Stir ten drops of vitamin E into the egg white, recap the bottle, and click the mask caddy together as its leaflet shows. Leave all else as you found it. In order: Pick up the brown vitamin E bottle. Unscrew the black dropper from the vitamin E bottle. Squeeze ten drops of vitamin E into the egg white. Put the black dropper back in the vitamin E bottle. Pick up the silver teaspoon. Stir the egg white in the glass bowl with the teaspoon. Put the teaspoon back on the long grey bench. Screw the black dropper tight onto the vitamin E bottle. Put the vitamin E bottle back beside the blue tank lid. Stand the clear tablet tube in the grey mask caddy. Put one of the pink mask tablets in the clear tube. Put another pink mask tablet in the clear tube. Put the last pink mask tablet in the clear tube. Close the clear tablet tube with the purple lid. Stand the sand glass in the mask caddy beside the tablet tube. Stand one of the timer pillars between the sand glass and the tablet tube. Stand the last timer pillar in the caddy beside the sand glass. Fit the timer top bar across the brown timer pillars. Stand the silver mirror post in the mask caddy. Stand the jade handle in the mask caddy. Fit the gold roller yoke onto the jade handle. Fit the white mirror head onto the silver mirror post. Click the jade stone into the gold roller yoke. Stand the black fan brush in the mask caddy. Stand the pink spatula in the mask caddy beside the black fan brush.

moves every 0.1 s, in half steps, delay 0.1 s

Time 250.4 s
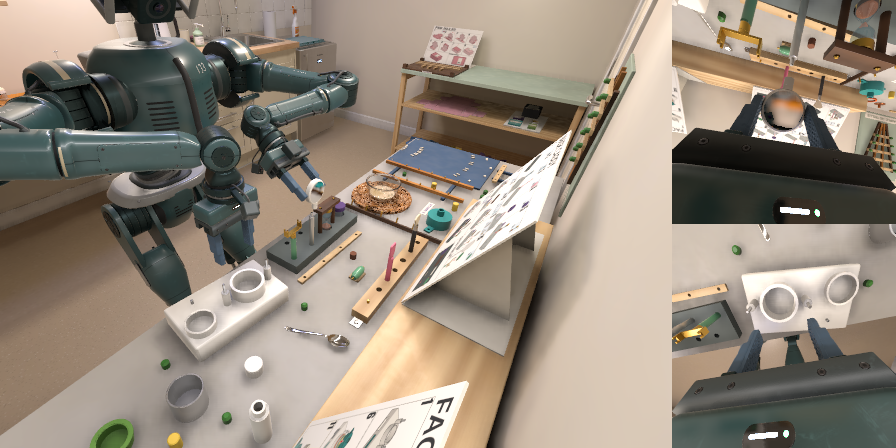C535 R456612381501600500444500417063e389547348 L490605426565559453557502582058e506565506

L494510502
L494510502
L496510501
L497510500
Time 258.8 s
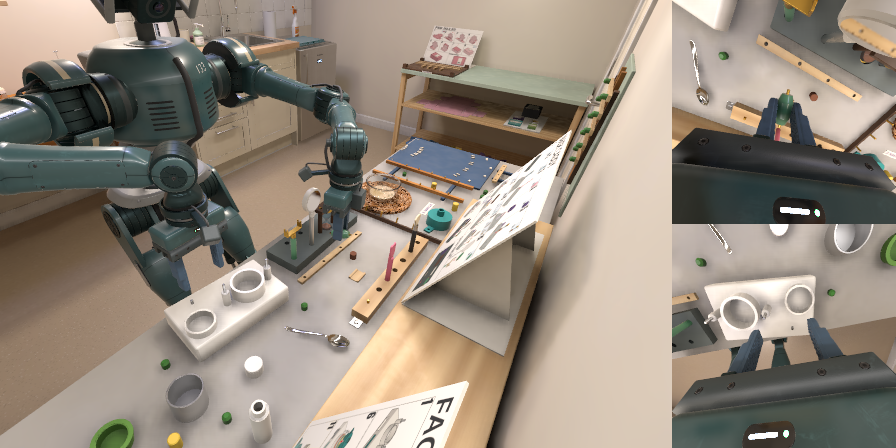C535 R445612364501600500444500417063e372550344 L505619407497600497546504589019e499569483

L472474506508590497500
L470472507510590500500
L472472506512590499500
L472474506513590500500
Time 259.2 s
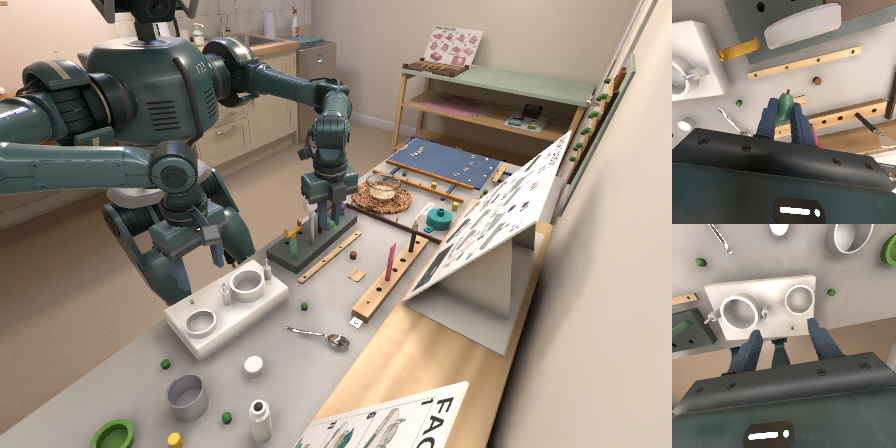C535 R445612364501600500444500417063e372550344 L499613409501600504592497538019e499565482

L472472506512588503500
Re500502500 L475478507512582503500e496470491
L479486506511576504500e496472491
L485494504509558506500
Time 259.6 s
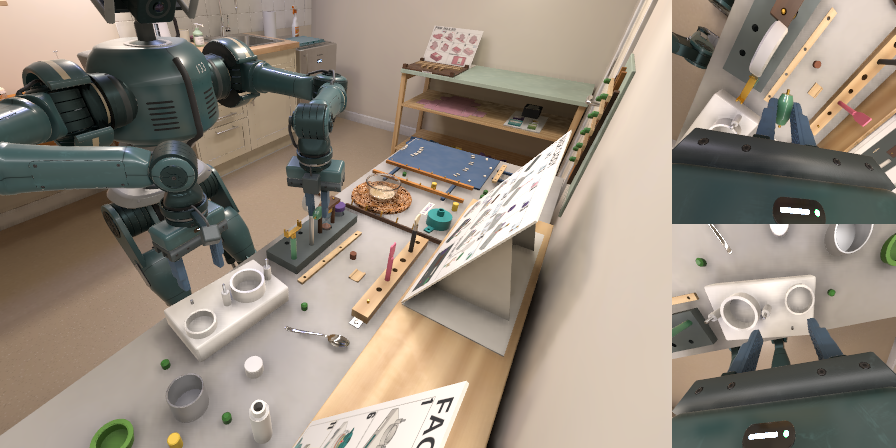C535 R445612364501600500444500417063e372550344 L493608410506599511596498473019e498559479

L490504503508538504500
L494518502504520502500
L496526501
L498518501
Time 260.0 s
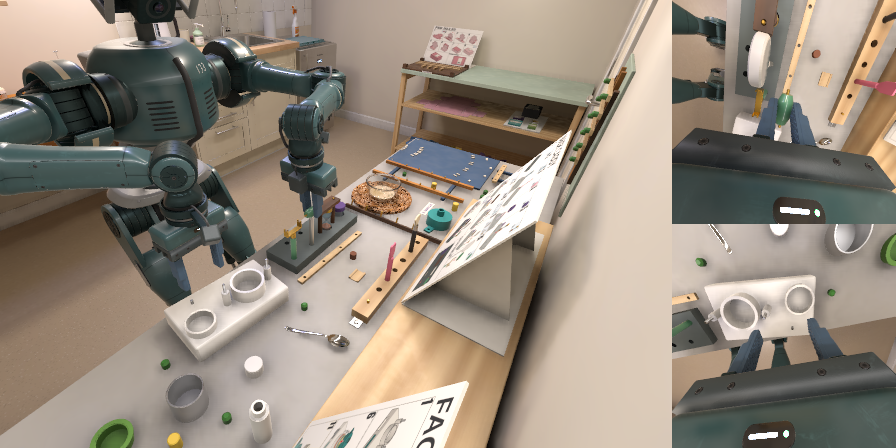C535 R445612364501600500444500417063e372550344 L490610411507599515582503443019e497559478

hold
hold
hold
L500500500
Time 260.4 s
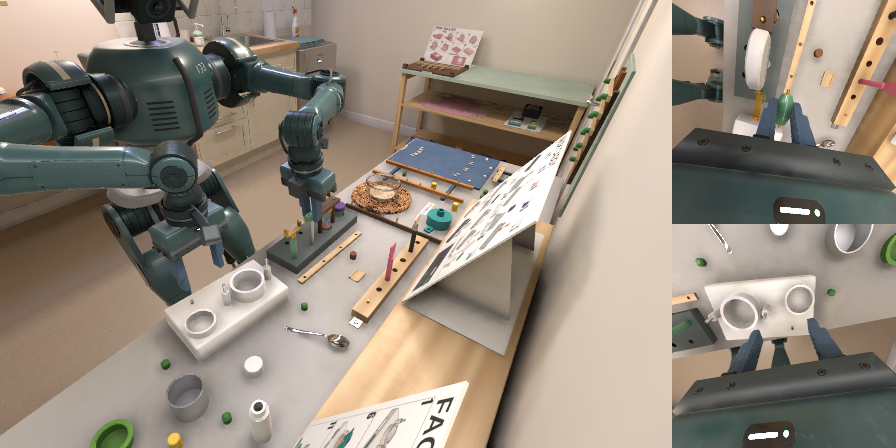C535 R445612364501600500444500417063e372550344 L490611411507599515582503443019e497559478

hold
hold
L487504500
L472508503
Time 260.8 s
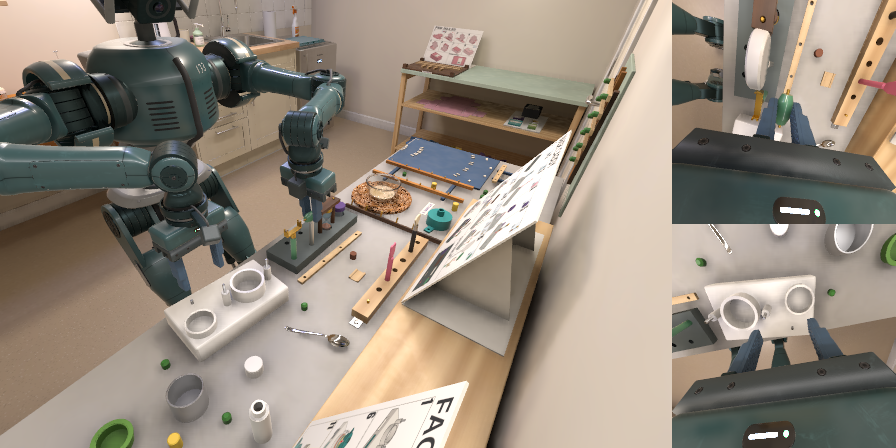C535 R445612364501600500444500417063e372550344 L490611411507599515582503443019e497559478

L456514505
L449518506500498500500
L460522503
L480522503
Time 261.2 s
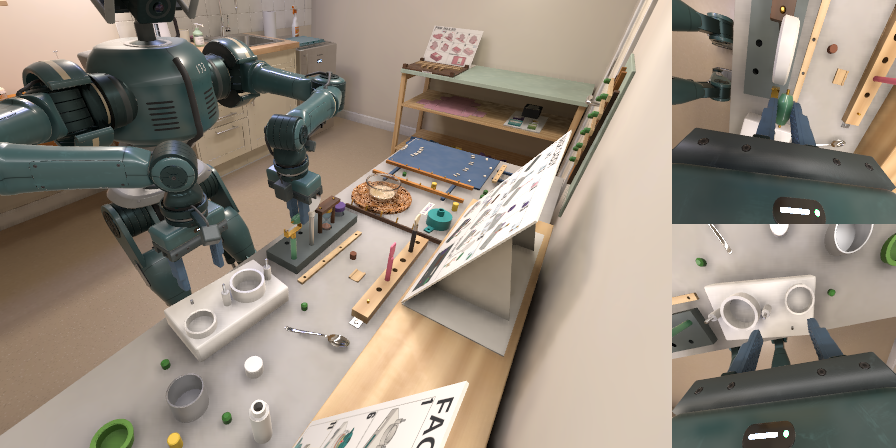C535 R445612364501600500444500417063e372550344 L481614412507599514583502444019e497561478

L493514500
hold
hold
hold
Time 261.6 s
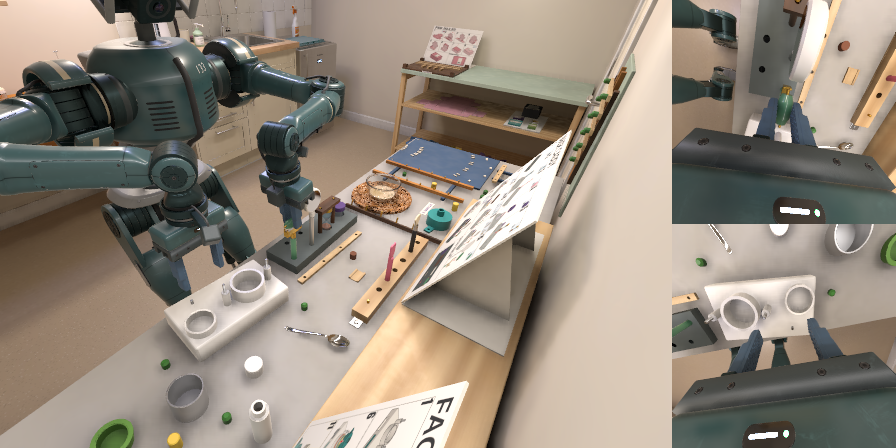C535 R445612364501600500444500417063e372550344 L479617413507599515583503444019e497563477

L500502500
L500506500
L501510502
L501512502
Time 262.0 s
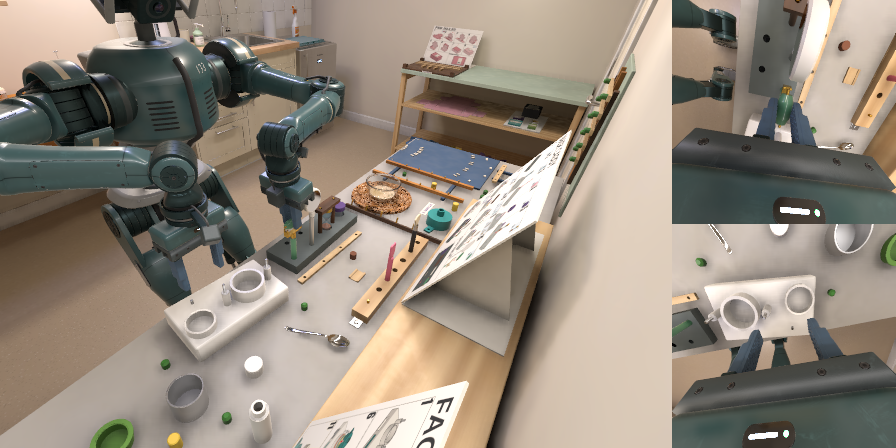C535 R445612364501600500444500417063e372550344 L478618413507599515583503444019e497563477

L500512500
L500510500
L499510498
L500500500500500500500
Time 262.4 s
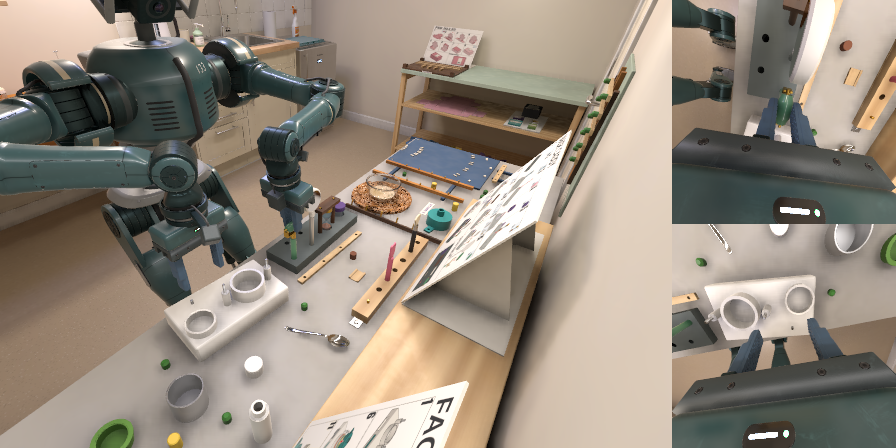C535 R445612364501600500444500417063e372550344 L479620413507599515583502444019e496564477

hold
hold
hold
hold
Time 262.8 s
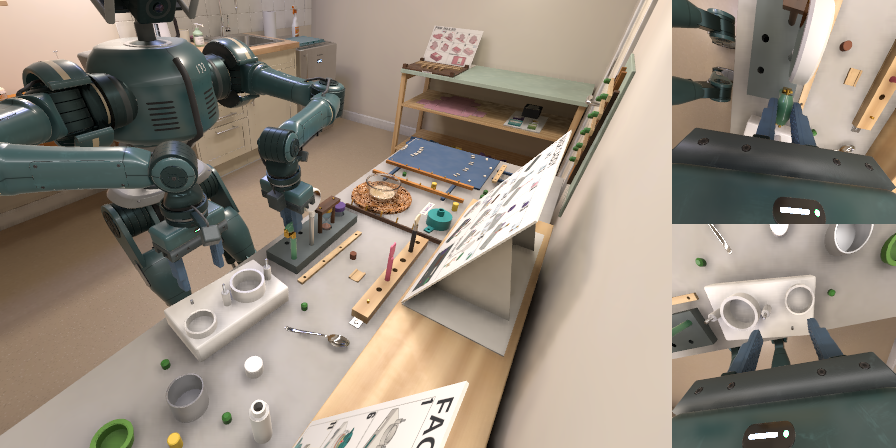C535 R445612364501600500444500417063e372550344 L479620413507599515583502444019e497564477

hold
hold
L499502498
L499508498
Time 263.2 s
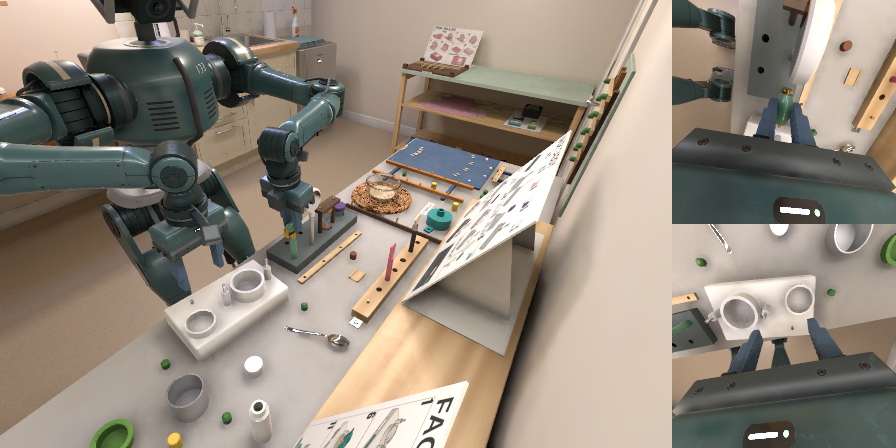C535 R445612364501600500444500417063e372550344 L479620413507599515583502444019e497564477

L499512498
L499516498
L499518498
L500518500
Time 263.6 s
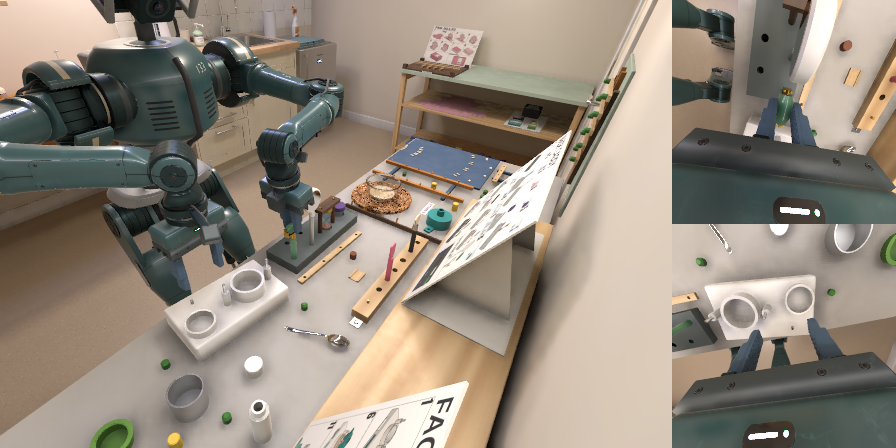C535 R445612364501600500444500417063e372550344 L479621413508599515583502444019e496564477

hold
hold
L501520504
L501524504
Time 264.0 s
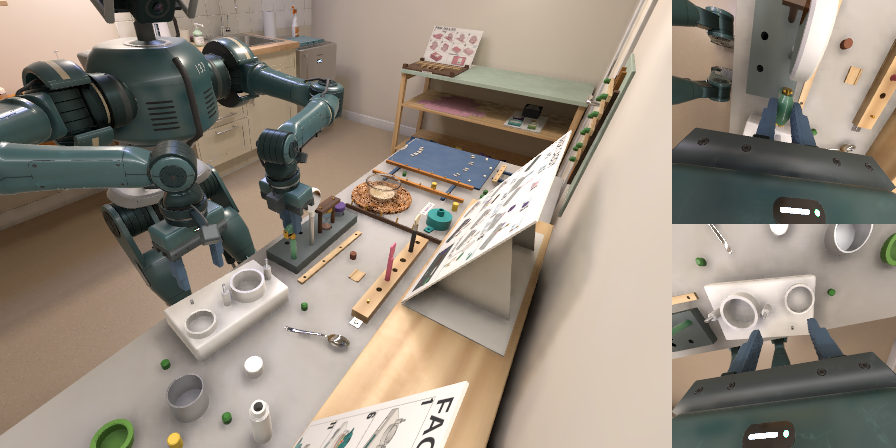C535 R445612364501600500444500417063e372550344 L479621412508599514583502444019e496565477

L501530502
L501532502
hold
hold
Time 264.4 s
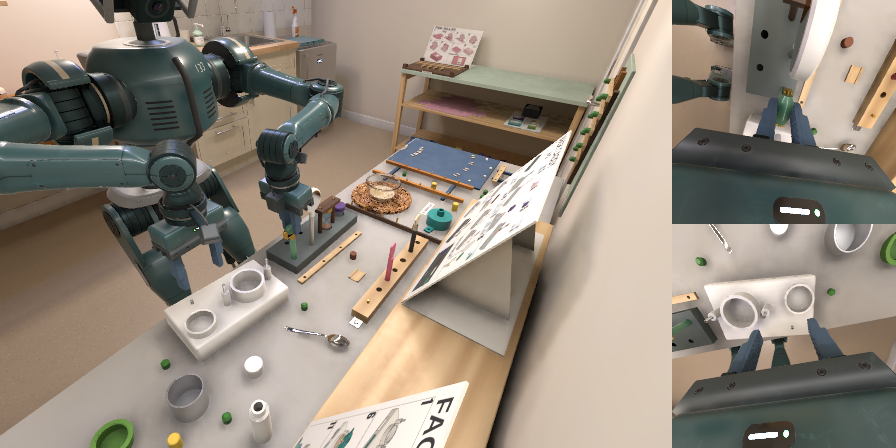C535 R445612364501600499444500417063e372550344 L478621412508599514583501444019e496565477

L503530508
L502524506
L501516502503500500500
L500508500502500499500
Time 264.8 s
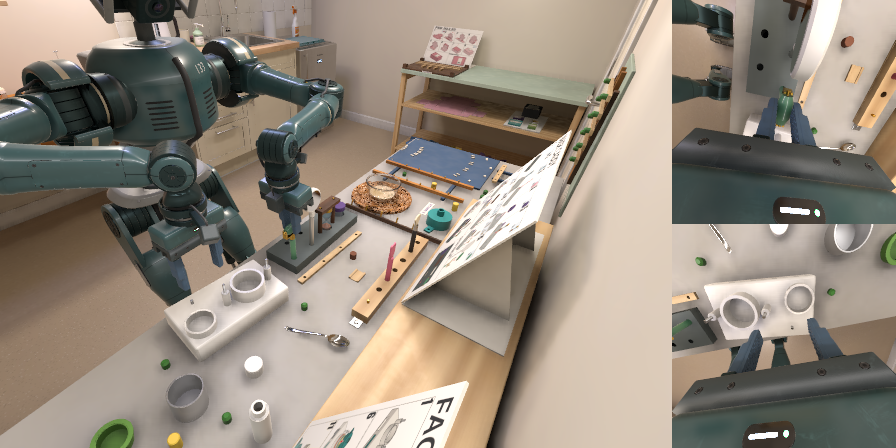C535 R445612364501600500444500417063e372550344 L478621412507599513583501444019e496565477

L500502500500500500514
L500500500
hold
hold
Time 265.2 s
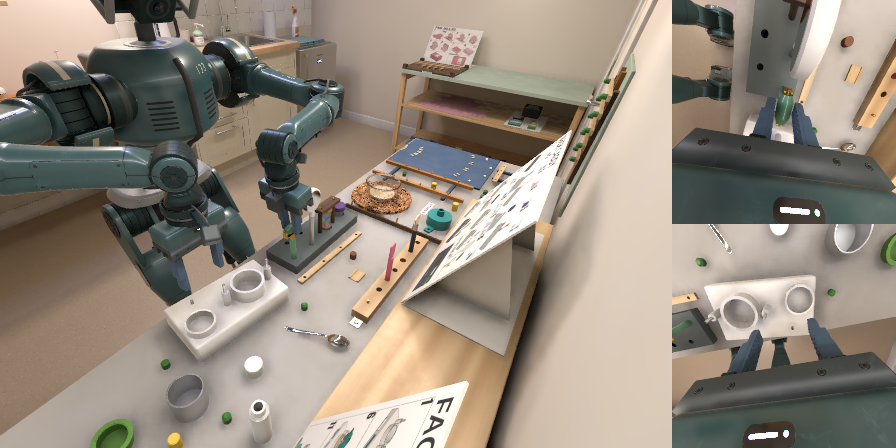C535 R445612364501600500444500417063e372550344 L478621412507599514583502444029e496565477

L500498500
L500484500
L500464500
Re500498500 L500434500e500454500
